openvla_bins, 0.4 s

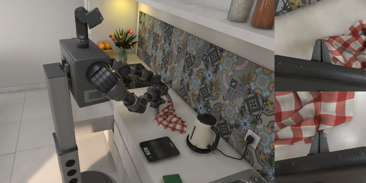R 159 173 1618, 9 91 40, -67 35 -65, 2. L 277 67 1712, 57 79 23, -31 46 -83, 2. Base. Camera 1323, 6 -87 -50

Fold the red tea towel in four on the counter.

141 108 104 120 108 83 1 119 107 120 127 113 117 0 128 128 128
